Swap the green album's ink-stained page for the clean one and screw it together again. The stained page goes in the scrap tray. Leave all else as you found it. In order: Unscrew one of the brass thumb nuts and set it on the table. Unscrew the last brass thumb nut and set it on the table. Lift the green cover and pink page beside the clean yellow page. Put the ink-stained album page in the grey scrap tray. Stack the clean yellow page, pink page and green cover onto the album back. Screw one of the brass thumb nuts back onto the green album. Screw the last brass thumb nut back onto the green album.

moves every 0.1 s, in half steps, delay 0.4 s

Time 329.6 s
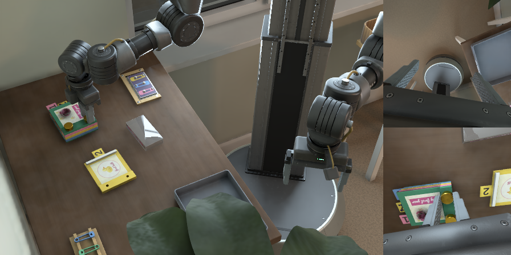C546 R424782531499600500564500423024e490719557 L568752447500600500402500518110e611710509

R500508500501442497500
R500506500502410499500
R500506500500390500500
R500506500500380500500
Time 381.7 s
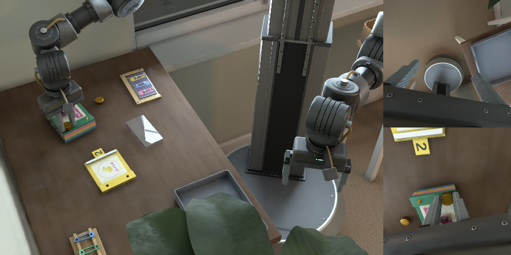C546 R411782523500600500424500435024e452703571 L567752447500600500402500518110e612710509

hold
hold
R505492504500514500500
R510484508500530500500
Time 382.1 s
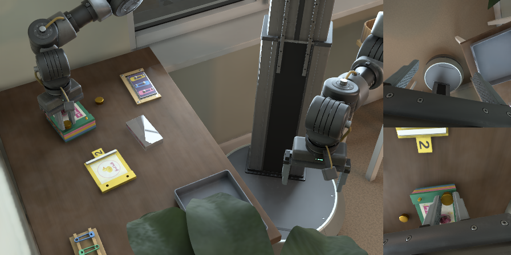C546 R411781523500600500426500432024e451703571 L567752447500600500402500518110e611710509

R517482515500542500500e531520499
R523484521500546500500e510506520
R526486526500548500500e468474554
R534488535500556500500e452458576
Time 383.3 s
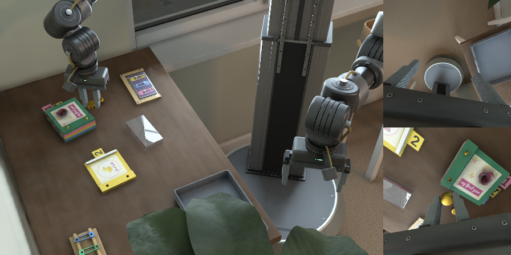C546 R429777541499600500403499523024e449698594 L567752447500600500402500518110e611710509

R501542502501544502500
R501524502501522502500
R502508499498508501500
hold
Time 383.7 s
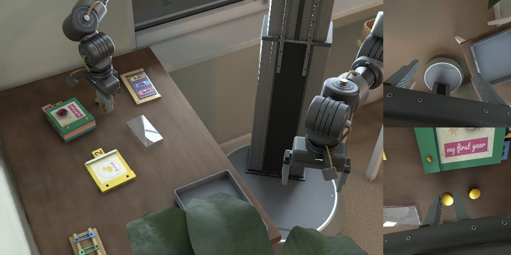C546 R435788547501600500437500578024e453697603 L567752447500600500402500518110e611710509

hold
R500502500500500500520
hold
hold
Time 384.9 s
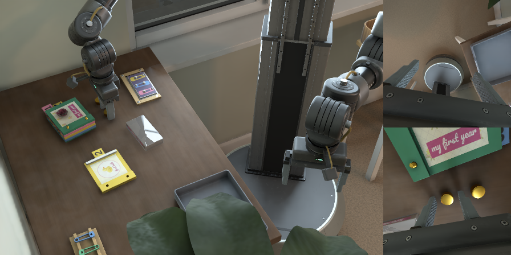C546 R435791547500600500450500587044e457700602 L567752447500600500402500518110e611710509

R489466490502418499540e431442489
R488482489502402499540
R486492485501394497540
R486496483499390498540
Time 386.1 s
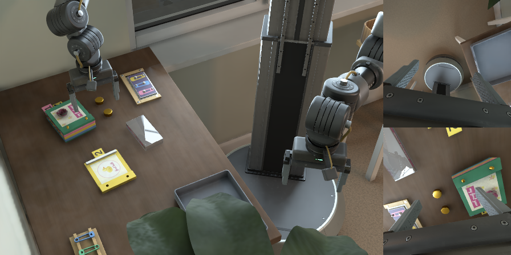C546 R429777541500600500413500451110e433679595 L567752447500600500402500518110e611710509

R484500486500392500500
R486500485499390498500
R486500485500390500500e490490478
R486502485500390500500
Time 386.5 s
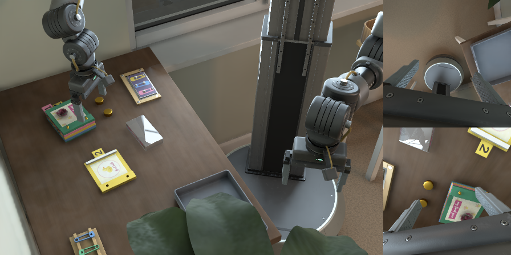C546 R426777538500600500469500405110e428675590 L567752447500600500402500518110e611710509

R485502484500390500500
R486500485500390500500
R486500485500392500500
R486500485500390500500
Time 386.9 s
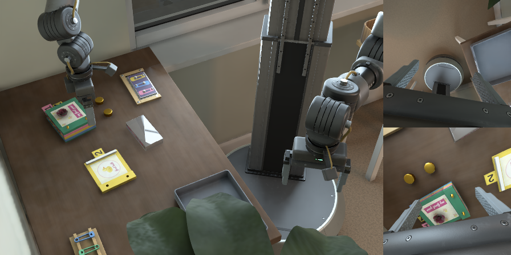C546 R423778535500600500541500409110e425671585 L567752447500600500402500518110e611710509

R486500485500390500500
R486500485500390500500
R486500485500394500500
R487500487500402500500
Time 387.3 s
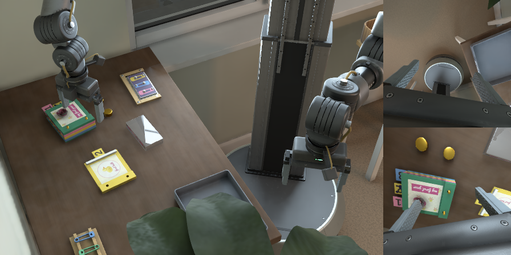C546 R421778532500600500592500461110e423669580 L567752447500600500402500518110e612710509

R491500489500424500500
R493500493500448500500
R498500497500474500500
hold
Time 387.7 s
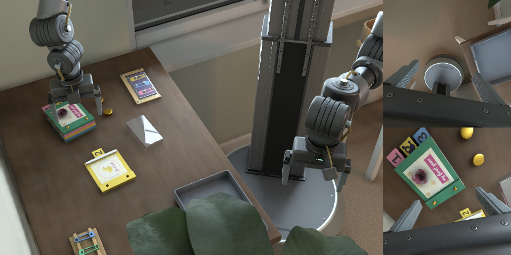C546 R418778529500600500595500532110e422668575 L567752447500600500402500518110e611710509

hold
hold
R500508500499500498500
R499518498
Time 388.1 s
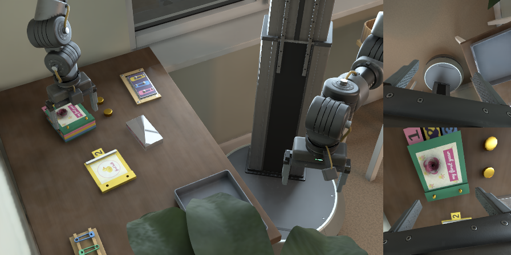C546 R416778528500600500580500560110e421667573 L567752447500600500402500518110e612710509

R500532500
R501540497
R500538500
R502528499
hold
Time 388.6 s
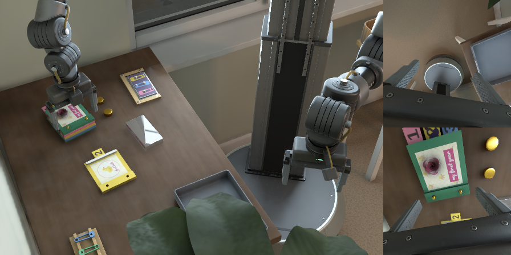C546 R416780528500600500580500560110e422668573 L567752447500600500402500518110e611710509

hold
hold
R500500500501500502482
hold
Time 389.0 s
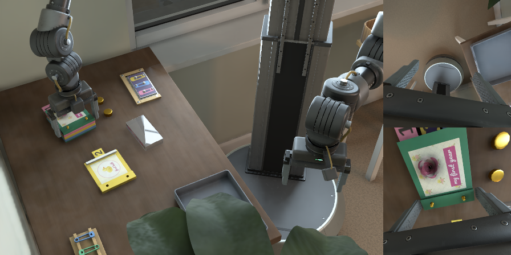C546 R416787528500600500580500560110e425673571 L567752447500600500402500518110e611710509

R500500500500500500500
hold
hold
hold
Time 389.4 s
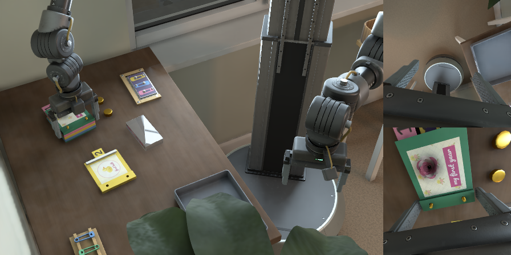C546 R416787528500600500580500560108e425674570 L567752447500600500402500518110e611710509

R500494500
R500486500
R500472500
R500460500
R500456500
R500462500
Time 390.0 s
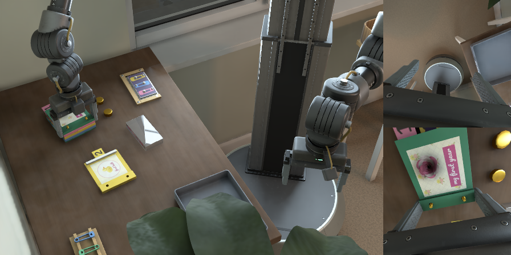C546 R416787528500600500580500560100e425673570 L567752447500600500402500518110e611710509

R501476502
hold
hold
hold
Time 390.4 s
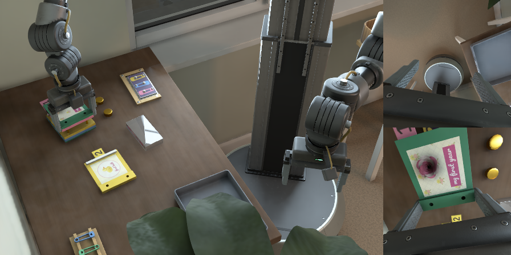C546 R416780527500600500580500560100e422668572 L567752447500600500402500518110e611710509

R512498485
R523498466
R545498438500502500500e518538465
R562498415500504500500
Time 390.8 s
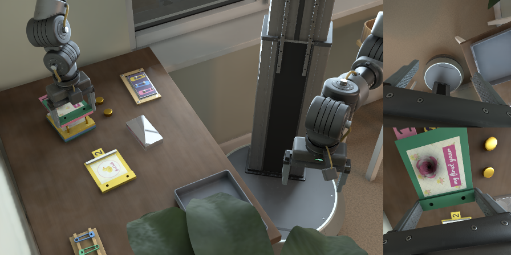C546 R416778528500600500580500560100e421666573 L567752447500600500402500518110e611710509

R574498398500506500500
R578496388501506502500
R581496386501506502500
R579498390500506500500
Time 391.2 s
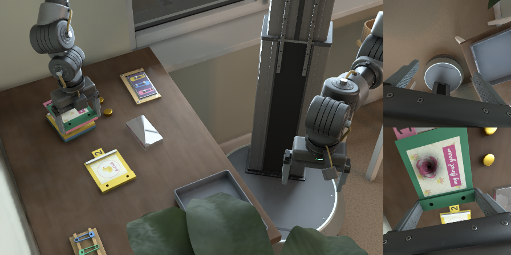C546 R422777520500600500581500559100e422669570 L567752447500600500402500518110e611710509

R574504398
R564508411500504500500
R545512438
R526514462
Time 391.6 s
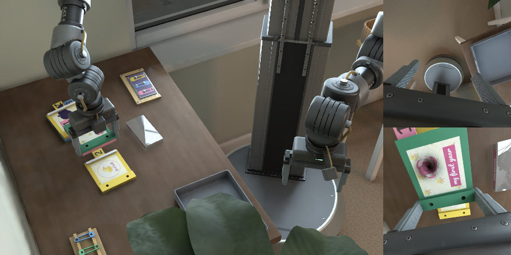C546 R437777498500600500583500556100e430679555 L567752447500600500402500518110e612710509

R510510486
hold
R501500502
hold
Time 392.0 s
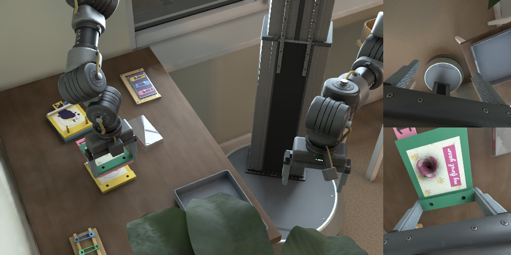C546 R449779483500600500584500554100e439685539 L567752447500600500402500518110e612710509

hold
hold
hold
hold
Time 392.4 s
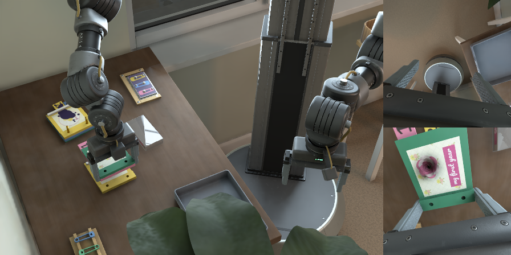C546 R449780482500600500584500554100e441686537 L567752447500600500402500518110e611710509

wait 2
R500506500500502500500
R497516499
R497530499
R499538498
R500540500
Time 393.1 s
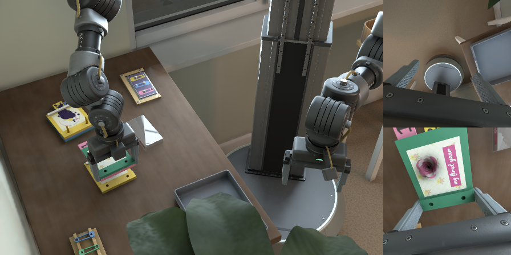C546 R450780482500600500584500554100e441686537 L567752447500600500402500518110e611710509

R500536500
R500524500
R502514499
hold
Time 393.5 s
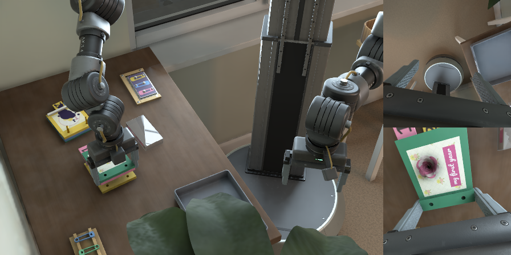C546 R449785481500600500585500553100e443687536 L567752447500600500402500518110e611710509

hold
hold
R500500500500500500510
hold
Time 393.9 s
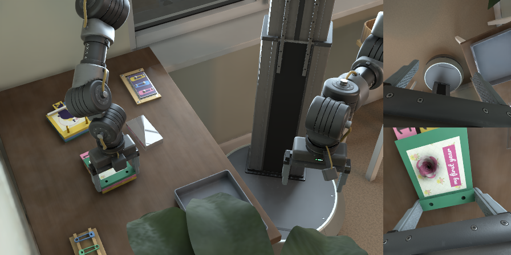C546 R449790481500600500585500553100e446689534 L567752447500600500402500518110e611710509

hold
hold
R500498500
R500488500
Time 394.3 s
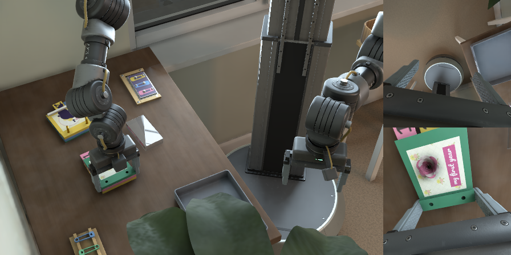C546 R449791481500600500585500553108e446689534 L567752447500600500402500518110e611710509

R499474503
R495452508
R489438516
R471442540500498500500e456476550
R453458568
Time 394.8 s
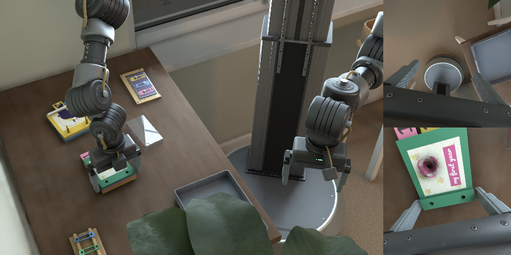C546 R449789481500600500585500553110e445689534 L567752447500600500402500518110e611710509

R435480594502496499500
R424494608502494499500
R421502615500494500500
R420502616500494500500
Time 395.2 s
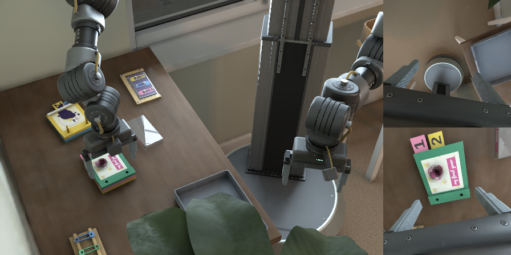C546 R445779486499600500584501554110e439685540 L567752447500600500402500518110e611710509

R422502612499494498500
R428502603499494498500
R443502582
R462502555500498500500
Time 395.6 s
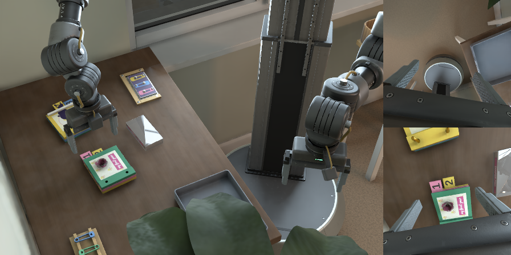C546 R431777507499600500583500556110e428678557 L567752447500600500402500518110e611710509

R481502526
R494500509
hold
hold
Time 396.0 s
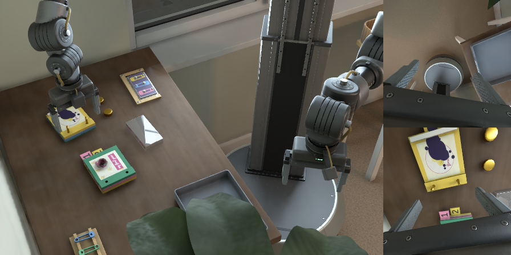C546 R418778525500600500581500559110e422669571 L567752447500600500402500518110e611710509

hold
R500510500
R500522500
R501540502
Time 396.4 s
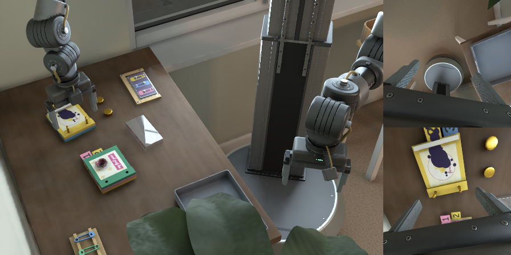C546 R416778528500600500580500559110e421667573 L567752447500600500402500518110e611710509

R500550500
R500548500
R500534500
R500518500
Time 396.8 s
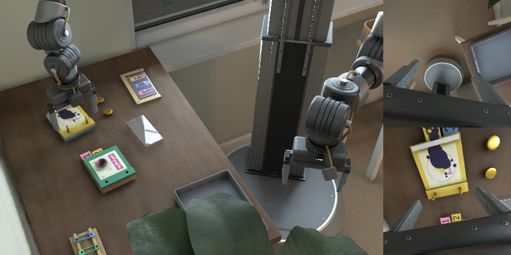C546 R416781528500600500580500559110e422669573 L567752447500600500402500518110e611710509

hold
hold
R500498500501500502482
hold
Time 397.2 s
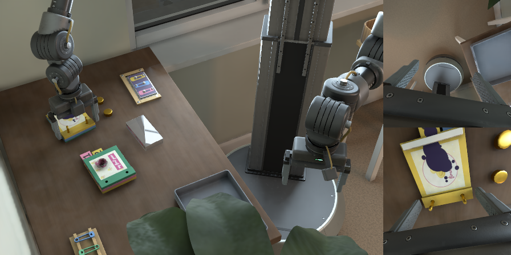C546 R416789528500600500581500559110e425675570 L567752447500600500402500518110e611710509

hold
hold
hold
R502494499
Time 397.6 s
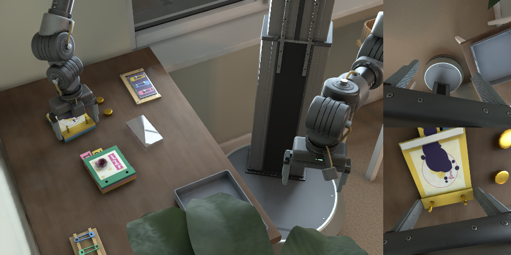C546 R416789528500600500580500559100e426676570 L567752447500600500402500518110e611710509

R502486499
R500472500
R501462502
R500454500
R500456500
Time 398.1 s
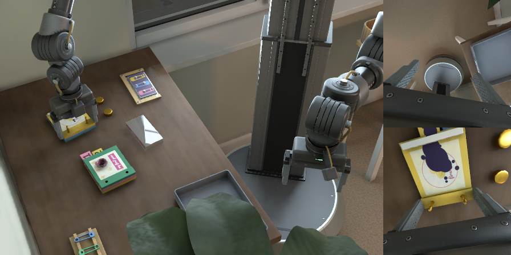C546 R416789528500600500580500559099e426675570 L567752447500600500402500518110e611710509

R500464500
R501478502
R500488500
hold
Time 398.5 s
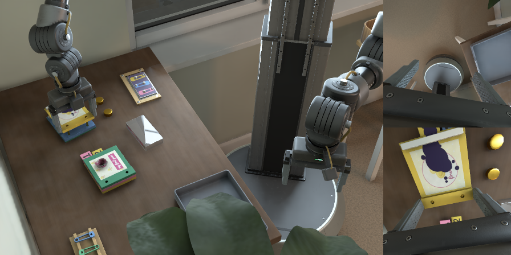C546 R416781528499600500580500559099e423670572 L567752447500600500402500518110e611710509

hold
hold
R515498493500512500500
R531498482500530500500
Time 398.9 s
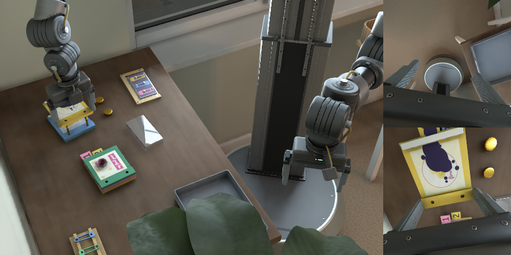C546 R416777528500600500580500559099e421667573 L567752447500600500402500518110e611710509

R558500465500556500500e517532494
R579500449500580500500e525548487
R595498441500596500500e533558477
R601498435500602500500
R605498435500606500500
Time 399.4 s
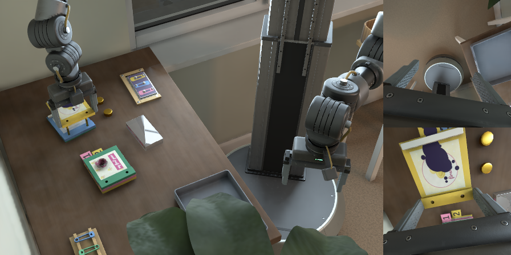C546 R419777526500600500585500552099e421667573 L567752447500600500402500518110e611710509

R605498435500608500500
R605498435500608500500e551560443
R605498435500608500500e542538425
R605498435500608500500e532516408
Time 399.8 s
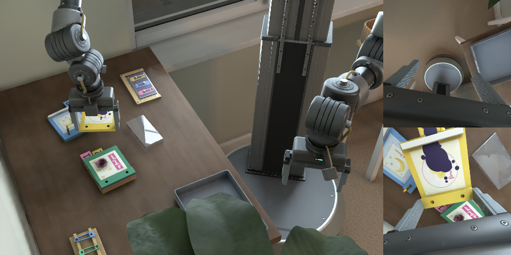C546 R436777516500600500600500495099e427678569 L567752447500600500402500518110e612710509

R604498433500608500500e530502398
R605498435502608499500e533498393
R605498435502610499500e545500395
R604496436502608499500e553500397
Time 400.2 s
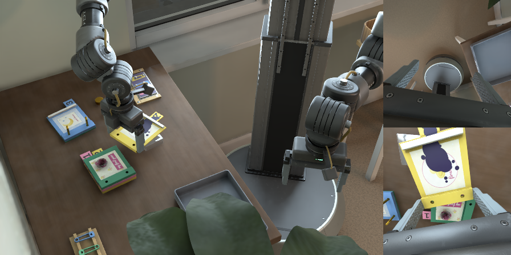C546 R456777503500600500571500430099e437689558 L567752447500600500402500518110e612710509

R604498436500608500500e561496399
R605496435500608500500e568496402
R604498436500608500500e576496411
R595506441500598500500e581506429
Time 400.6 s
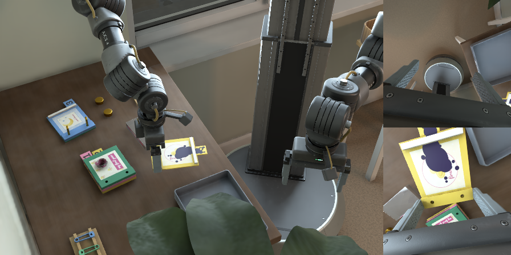C546 R477777490500600500506500400099e444689538 L567752447500600500402500518110e612710509

R582512450500584500500
R555518467500558500500
R531516482500532500500
R510512494500514500500
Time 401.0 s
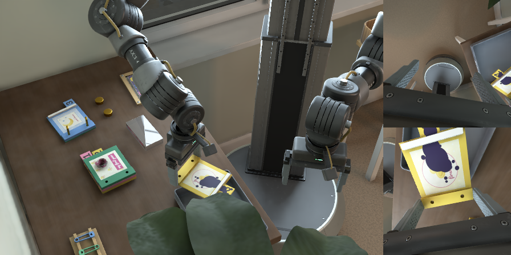C546 R497776478500600500439500421099e457689519 L567752447500600500402500518110e612710509

hold
hold
hold
hold
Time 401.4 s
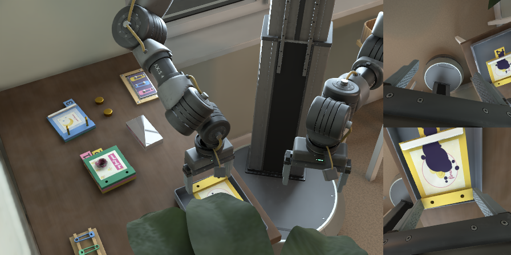C546 R510779470500600501411500454099e470692512 L567752447500600500402500518110e612710509

R500506500497500499500
R497516499
R496530498
R496540498
R499544498
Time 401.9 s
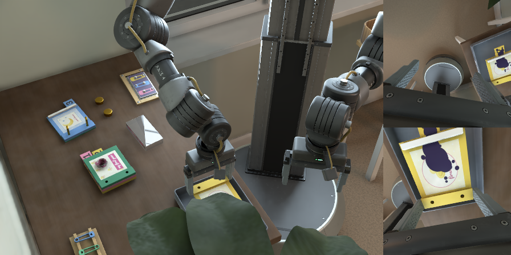C546 R510780470500600501410500455099e470692512 L567752447500600500402500518110e611710509

R500540500
R500528500
R500516500
hold
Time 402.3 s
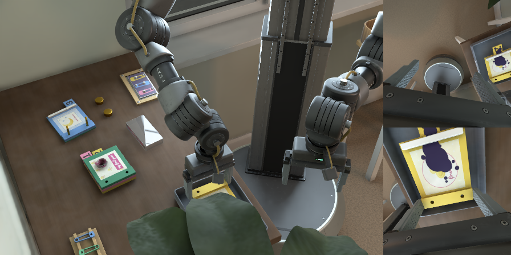C546 R509785469500600500410500456099e471693513 L567752447500600500402500518110e611710509

R501502502
hold
hold
hold
